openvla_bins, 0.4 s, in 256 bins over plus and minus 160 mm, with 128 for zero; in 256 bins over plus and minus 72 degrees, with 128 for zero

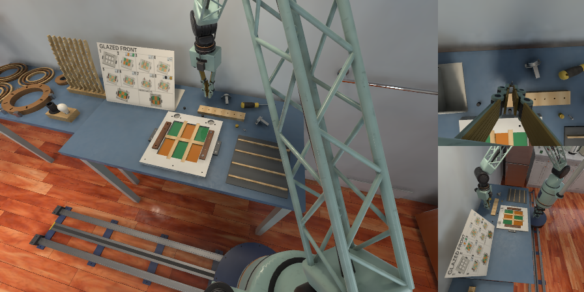R -57 -287 964, 1 54 84, 91 35 -23, 9. Base. Camera 1582, 0 -57 -82

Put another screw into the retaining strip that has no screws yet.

90 144 100 114 99 88 0 128 128 128
